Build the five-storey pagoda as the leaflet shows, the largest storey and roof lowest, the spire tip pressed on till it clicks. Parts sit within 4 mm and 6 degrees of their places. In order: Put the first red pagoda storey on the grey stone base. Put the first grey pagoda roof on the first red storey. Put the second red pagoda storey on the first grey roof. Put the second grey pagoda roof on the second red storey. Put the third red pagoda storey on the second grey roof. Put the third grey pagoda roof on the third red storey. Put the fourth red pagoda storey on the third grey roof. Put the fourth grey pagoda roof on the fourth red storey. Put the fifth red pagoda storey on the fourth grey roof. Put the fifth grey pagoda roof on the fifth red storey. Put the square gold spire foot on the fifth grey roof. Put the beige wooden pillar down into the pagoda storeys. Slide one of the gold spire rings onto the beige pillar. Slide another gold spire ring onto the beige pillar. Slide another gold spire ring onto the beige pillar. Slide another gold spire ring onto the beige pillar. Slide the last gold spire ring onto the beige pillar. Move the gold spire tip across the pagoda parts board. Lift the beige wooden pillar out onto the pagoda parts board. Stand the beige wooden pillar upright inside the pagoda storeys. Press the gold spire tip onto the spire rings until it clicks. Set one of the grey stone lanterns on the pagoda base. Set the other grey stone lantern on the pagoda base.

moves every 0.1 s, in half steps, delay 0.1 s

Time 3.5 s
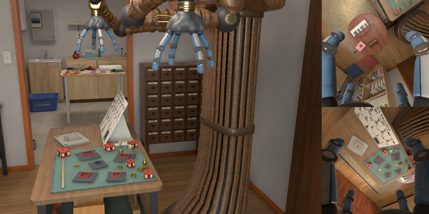C515 R408535716500600500540500408195t500390679i609500679m500609679r391500679e433510807 L521535530500600500460500592195t500610679i610500679m500390679r390500679e470494615

R504474500e500474496 L504474500e499476503
R503482498e500480496 L503484501e499482503
R502490499 L502492499
hold
L504498500
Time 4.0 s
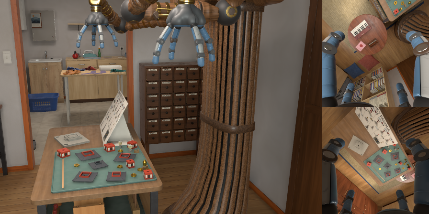C515 R408530716500600500540500408195t500390679i609500679m500609679r391500679e433504807 L521530530500600500460500592195t500610679i610500679m500390679r390500679e470487616

hold
hold
hold
R504498500 B501502507
B503508520
B505514536
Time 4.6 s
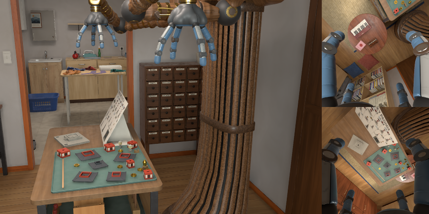C515 R408530714500600500542499409195t500390679i609500679m500609679r391500679e433504806 L524530530500600500458501591195t500610679i610500679m500390679r390500679e471487615

B507519549
B508523560
B508526566
B508526567
B509524563
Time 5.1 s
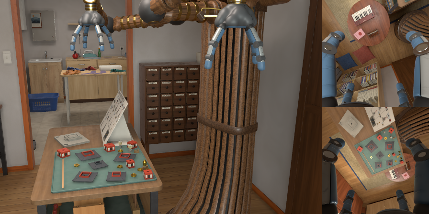C515 R413530664500600500560500420195t500390679i609500679m500609679r391500679e417504765 L565531509500600500440500580195t500610679i610500679m500390679r390500679e493488585

B509520555
B507515543
B505509528
B503503512
hold
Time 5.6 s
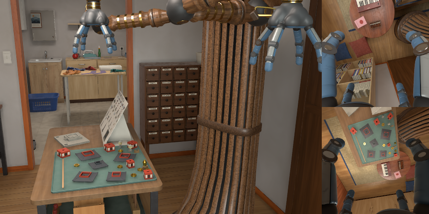C515 R423530630500600501572500431195t500390679i609500679m500609679r391500679e411504726 L598531501500600500428500569195t500610679i610500679m500390679r390500679e516487563

hold
hold
hold
hold
hold
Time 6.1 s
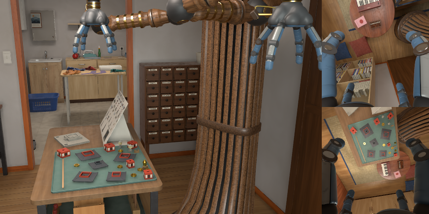C515 R423530631500600500572500431195t500390679i609500679m500609679r391500679e411504725 L598530502500600500428500569195t500610679i610500679m500390679r390500679e517488563

hold
hold
hold
hold
Ri506500498r494500498
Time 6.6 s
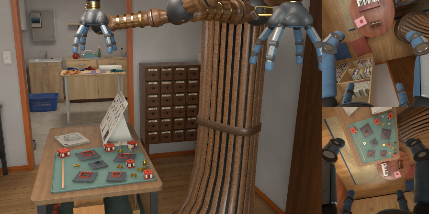C515 R423530631500600500572500431195t500390679i609500679m500609679r391500679e411504725 L598530502500600500428500569195t500610679i610500679m500390679r390500679e517488563

Ri516500493r484500493
Ri524500488r476500488
Ri528500483r472500483
Ri519500487r481500487
Ri511500491r489500491
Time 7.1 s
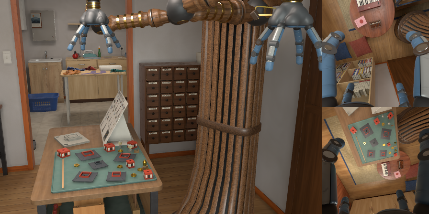C515 R423530631500600500572500431195t500390679i639500664m500609679r361500664e411504725 L598530502500600500428500569195t500610679i610500679m500390679r390500679e517488563

hold
Ri505500496r495500496
Rt500503500i504500497m500497500r496500497
R495500503t500508500m500492500e498486497
R490502506t500512500m500488500e497474511
R483524511t500510500m500489500e499464529
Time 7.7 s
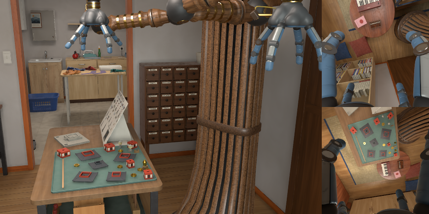C515 R423530631500600500572500431191t500394679i646500658m500605679r354500658e411503725 L598530502500600500428500569195t500610679i610500679m500390679r390500679e517488563

R475550516t500507500m500489500e503460538
R466574521t500505500m500489500e506458551
R460588523t500505500m500489500e507456550
R457594525t500506500m500489500e508490540
R457596525498502501500t500508500m500489500e509530530
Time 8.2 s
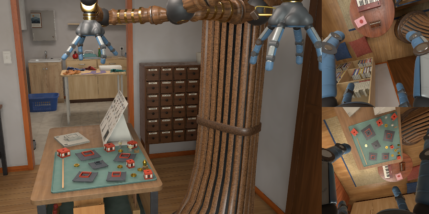C515 R416545635500600501572500431159t500408679i645500659m500587679r355500659e412493737 L598530502500600500428500569195t500610679i610500679m500390679r390500679e517487563

R458598524t500508500m500489500e510550524
R457596525t500508500m500489500e511548521
R458598524t500508500m500489500e512548519
R458598524498502501500t500508500m500488500e512548516
R458598524t500508500m500488500e513546513
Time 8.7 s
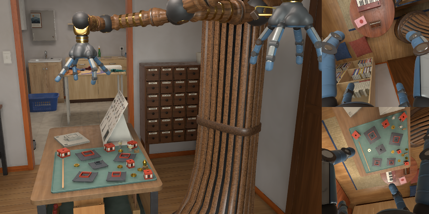C515 R403574642501600500572500430127t500422679i645500659m500568679r355500659e416507746 L598530502500600500428500569195t500610679i610500679m500390679r390500679e517488562

R458598524t500508500m500488500e514552508
R458596524t500510500m500487500e519564507
R458596524t500511500m500487500e519558507
R458598524t500512500m500487495e515548502
R458598524499502503500t500512499m500494498e513542499
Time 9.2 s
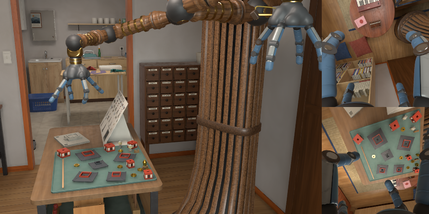C515 R393597647501600500571499430096t500435679i645500659m500551679r355500659e419519748 L598530502500600500428500569195t500610679i610500679m500390679r390500679e517488562

R458598524t500513500m500496497e513540494
R458598524t500512498m500497496e514540491
R457598522t500512493e511538488
R457598522500502500500t500504499i500500499m500493496r500500499
R457596522t500502498i501500499m500500499r499500499
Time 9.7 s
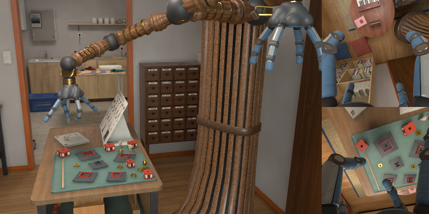C515 R381627654501600500570500429063t500458675i645500659m500541673r355500659e424533745 L598530502500600500428500569195t500610679i610500679m500390679r390500679e517488562

R460596523t500504499m500496498
R460594523t500510496i499500500m500490496r501500500
R462590522499502503500t500501500i503500497m500500501r497500497e509532473
R466580517t500497499i505500496m500505502r495500496e508526471
R471568514i508500493r492500493e508524471
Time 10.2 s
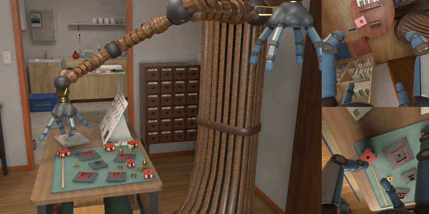C515 R371649660502600500570499428050t500464673i640500663m500533670r360500663e426541738 L598530502500600500428500569195t500610679i610500679m500390679r390500679e517488562

R477556512i505500496m500504501r496500496
R482546509i501500499
R489532505
R495520503
R497512502
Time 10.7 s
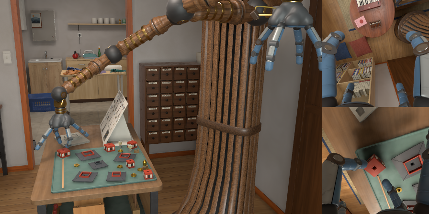C515 R366664663501600500569499428061t500459673i646500657m500540672r354500658e428547731 L598530502500600500428500569195t500610679i610500679m500390679r390500679e517488562

hold
hold
hold
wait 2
R497504499
hold
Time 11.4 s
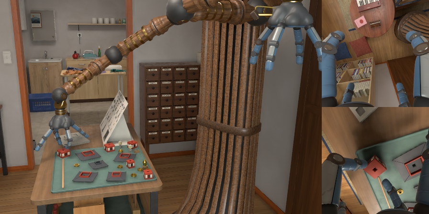C515 R365665663500600500569500428061t500459672i646500657m500540672r354500658e428547731 L598530502500600500428500569195t500610679i610500679m500390679r390500679e517488562

hold
hold
R496516500
R494530499499502503500
R496538498
R498540501
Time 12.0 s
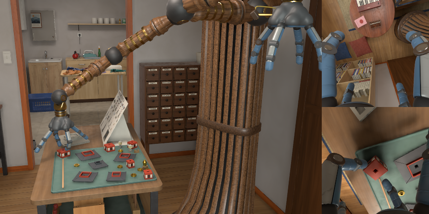C515 R365668662500600500569500428062t500459672i646500657m500540672r354500658e429549728 L598530502500600500428500569195t500610679i610500679m500390679r390500679e517488562

R500534500
R498522501500500500500
hold
hold
hold
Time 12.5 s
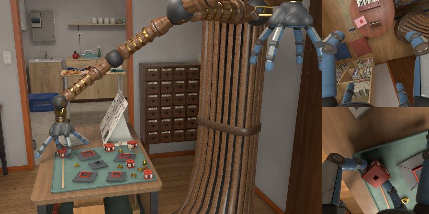C515 R365674662500600500569500427062t500459672i646500657m500540672r354500658e430552724 L598530502500600500428500569195t500610679i610500679m500390679r390500679e517488562

Rt500505494m500496493
Rt500505493
Rt500505493m500496493
Rm500495496
Rm500494497
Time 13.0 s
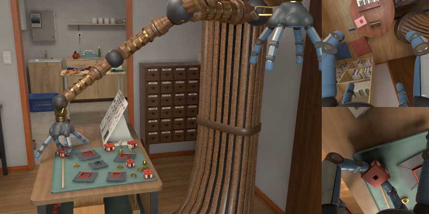C515 R365674662499600500569500427052t500465665i646500657m500536665r354500658e430552724 L598530502500600500428500569195t500610679i610500679m500390679r390500679e517488562

Rt500501501m500499500
Rt500502503i497500502m500495498r503500503
Rt500506500i494500506m500490495r507500506
Rt500509497i492500506m500486492r508500506
Ri492500506m500488494r508500506
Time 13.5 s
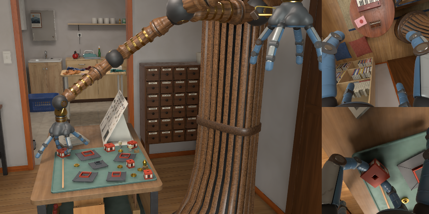C515 R365674662499600500569500427048t500465667i643500660m500532663r357500660e430552724 L598530502500600500428500569195t500610679i610500679m500390679r390500679e517488562

R497496499t500512491i492500506m500487493r508500506
R497482499t500512490i492500505r508500505
R498468501i492500505r508500505e489478524
R499458503t500510493i492500505r508500505
R498460501i492500505r508500505
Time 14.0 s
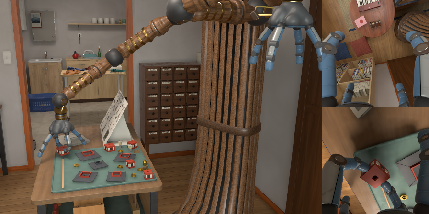C515 R365670662499600500569500427046t500466665i630500669m500532663r370500669e429550727 L598530502500600500428500569195t500610679i610500679m500390679r390500679e517488562

R498474501i491500505r509500505
R498486501i491500504r508500504
Ri493500503r507500503
hold
hold
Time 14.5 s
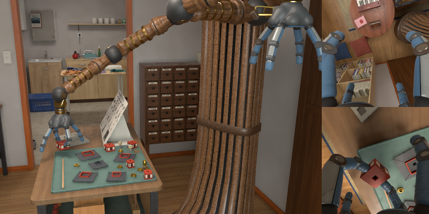C515 R365663662499600500569500427046t500466664i617500676m500532663r382500676e428547731 L598530502500600500428500569195t500610679i610500679m500390679r390500679e517488562

R497498511
R496496524
R494498544500504500500
R494502563
R493502582499504498500
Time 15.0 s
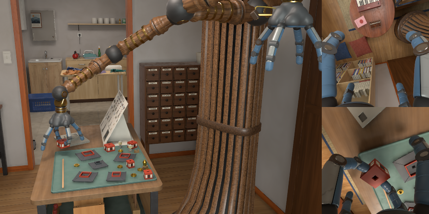C515 R364662669499600500568501426046t500466664i616500676m500532663r384500677e429547738 L598530502500600500428500569195t500610679i610500679m500390679r390500679e517488562

R491504595499506498500e516492563
R493504601501508497500
R493504601501508497500
R490504601499506498500
R490504601499506498500
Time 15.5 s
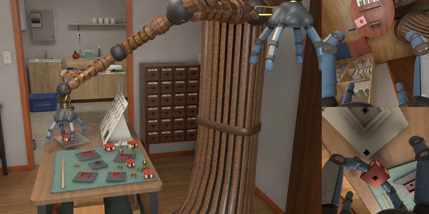C515 R363663693500600500564499423046t500466664i616500676m500532663r384500677e434546752 L598530502500600500428500569195t500610679i610500679m500390679r390500679e517488562

R490504596502506499500e521490548
R490504589502506499500t500510493i499500501m500487494e517488542
R492506578e517492534
R494508565502504499500e514496526
R494512551502504499500e512500516
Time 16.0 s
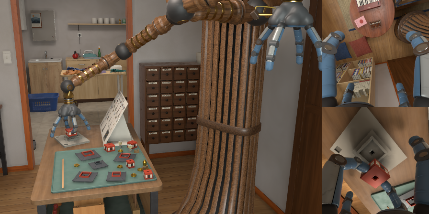C515 R361663718501600499560499420046t500467663i616500677m500533664r384500677e439544764 L598530502500600500428500569195t500610679i610500679m500390679r390500679e517488562

R496516538e508502509
R496516524500502500500
R496516512
hold
hold
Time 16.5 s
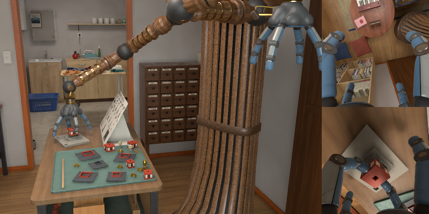C515 R361666727501600499558499418046t500467663i615500677m500533664r384500677e441546766 L598530502500600500428500569195t500610679i610500679m500390679r390500679e517488562

hold
hold
R497512502493500497500
R497522502489500493500
R497522502491500494500t500509495m500485492
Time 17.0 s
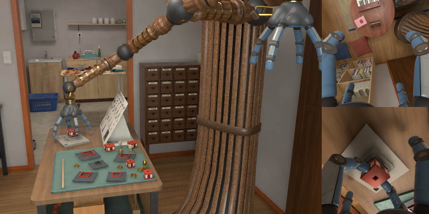C515 R361668727503600496558496418046t500467663i615500677m500533664r384500677e441546765 L598530502500600500428500569195t500610679i610500679m500390679r390500679e517488562

R497516499
hold
hold
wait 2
Rt500504498m500492496
Rt500499500m500499500
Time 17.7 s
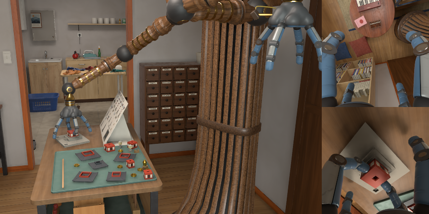C515 R361670727504600494558492419047t500466663i615500677m500533664r384500677e441548762 L598530502500600500428500569195t500610679i610500679m500390679r390500679e517488562

Rm500501500
Rt500499502m500501500
Rt500496506m500502500
Rt500496507m500502502
Rt500496506i513500493m500507508r487500494
Rt500499502i519500489m500505507r483500491
Rt500498501i523500486m500502503r483500490
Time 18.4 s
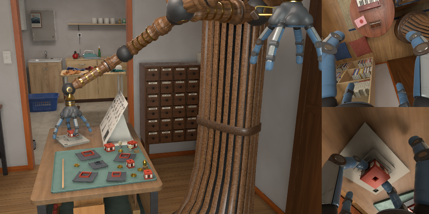C515 R361670727504600494558492419057t500461671i618500676m500538668r381500676e441548762 L598530502500600500428500569195t500610679i610500679m500390679r390500679e517488562

Rt500500499i517500488m500499500r484500489
R496496500t500501498i511500491r487500490
R496482500t500501499i506500495r491500493
R501470494t500499501i504500497r495500496
R508464483t500499501
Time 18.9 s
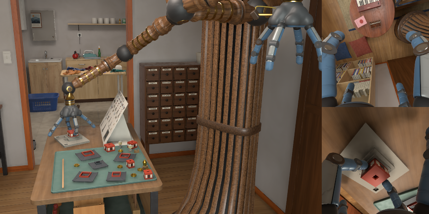C515 R360667727504600494558493419059t500461670i645500658m500540671r356500659e442546765 L598530502500600500428500569195t500610679i610500679m500390679r390500679e517488562

R519466462500502500500e506480529
R531470436501504502500r499500499e504484521
R541476418503506501500e505492511
R549478408502506499500e498498501
R551482404502504499500e496502493
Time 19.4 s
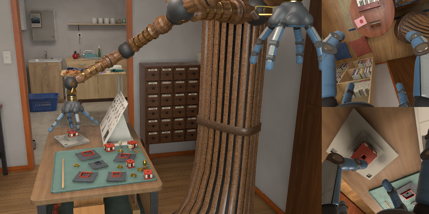C515 R368658714502600495555495417060t500460671i646500658m500540671r355500659e443543770 L598530502500600500428500569195t500610679i610500679m500390679r390500679e517488562

R551490404502504499500e493506485
R554500405502506499500e491514475
R554510405503506501500e493520467
R552518406503504501500e493524459
R552524410502504499500e493526455
